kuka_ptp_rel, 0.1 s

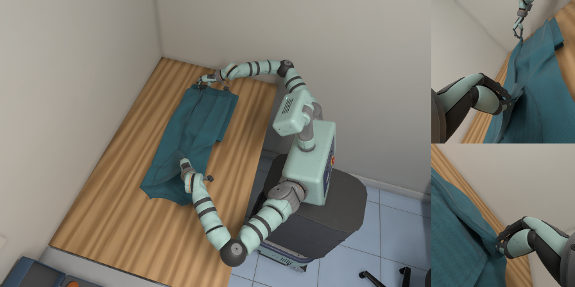R joints 92 76 -61 95 77 -50 50, 720 -239 895, 33 10 -94, 90 27 34, 0, tips 14 37 102, 19 47 105, 3 46 104. L joints 69 95 -38 116 111 -44 11, 577 237 899, 22 -21 -95, -70 64 -31, 0, tips 13 -35 103, 19 -46 105, 3 -46 104. Torso joints 87. Base. Camera 250 791 2061, 18 -52 -83, -91 -40 5

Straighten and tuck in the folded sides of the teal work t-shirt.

R: PTP_REL {A1 0.13, A2 0.06, A3 -0.17, A4 0.07, A5 0.61, A6 -0.55, A7 -0.15}
L: PTP_REL {A1 -0.65, A2 0.17, A3 0.03, A4 0.40, A5 -0.15, A6 0.66, A7 -0.46}
